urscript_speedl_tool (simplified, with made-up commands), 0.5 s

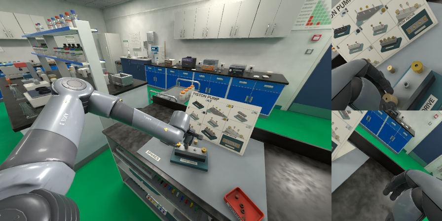R 556 360 146, -1 100 0, 59 0 80, 56, tips 17 11 124, 27 83 125, 6 83 124, -16 83 121. L 117 464 413, -4 100 -8, -53 -9 -85, 13, tips 17 -29 123, 25 -58 125, 6 -60 125, -13 -41 57. Base. Camera 581, 0 52 85, 100 0 0

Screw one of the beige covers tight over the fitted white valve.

right: speedl(in_tool([0.000, 0.000, 0.000, 0.00, 0.00, 0.00]), a=5)
right: rq_move(107)
right: set_thumb([0.000, 0.000, 0.000])
right: set_index([0.000, 0.000, 0.000])
right: set_middle([0.000, 0.000, 0.000])
right: set_ring([0.000, 0.000, 0.000])
left: speedl(in_tool([0.003, 0.001, -0.003, 0.02, -0.13, 1.47]), a=5)
left: rq_move(255)
left: set_thumb([0.000, 0.000, 0.000])
left: set_index([0.000, 0.000, 0.000])
left: set_middle([0.000, 0.000, 0.000])
left: set_ring([0.000, -0.002, -0.002])
set_base([0.000, 0.000, 0.000])
